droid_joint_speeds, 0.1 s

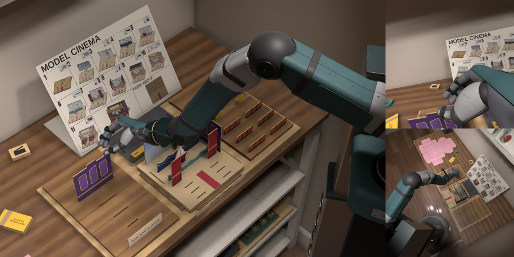R joints 99 62 91 -36 63, -18 -718 186, 44 -67 -60, -82 -58 5, 16, tips 15 31 124, 21 62 126, 4 62 126. Torso joints 782. Base. Camera 967 -263 1380, -67 -15 -73, -22 98 0

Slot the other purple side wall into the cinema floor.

[-0.09, 0.18, -0.38, 0.19, 0.00, 0.83, 0.000, 0.000, 0.000, 0.000, 0.000, 0.000, 0.000, 0.000, 0.000, 0.000, 0.000, 0.000, 0.00]
